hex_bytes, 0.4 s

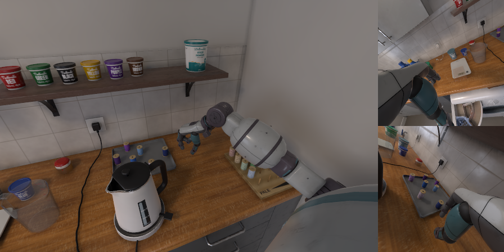R -7 525 652, -8 100 5, -84 -9 53, 19, tips 22 31 153, 23 85 155, 8 54 92. L -604 305 -72, 0 100 0, 64 0 -77, 119, tips 21 14 152, 30 -130 154, 6 -130 154. Base. Head -39 32. Camera 631, 0 52 85, 100 0 0

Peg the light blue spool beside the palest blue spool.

92FC7C893800800800D7C800800800800800800800800800800800800800800800000800800800800800800800800800800800800800800
